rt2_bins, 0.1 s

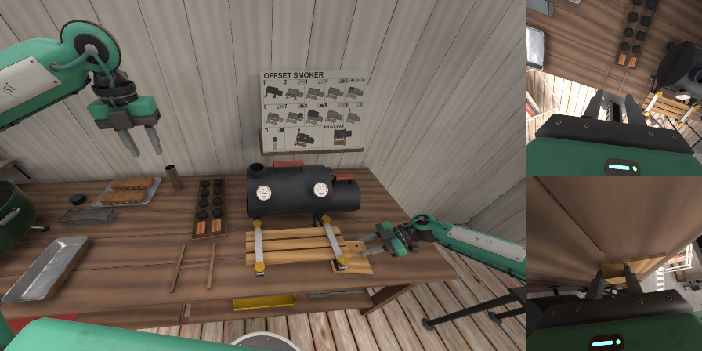R 504 -340 24, -6 76 -65, -100 -8 0, 36. L 477 335 433, -1 0 -100, 34 -94 -1, 42. Base. Head 6 41. Camera 138 8 674, 75 8 -66, 10 -99 0

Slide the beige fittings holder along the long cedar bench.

0 125 139 128 128 128 128 255 128 128 128 128 128 128 158 128 128 128 128 128
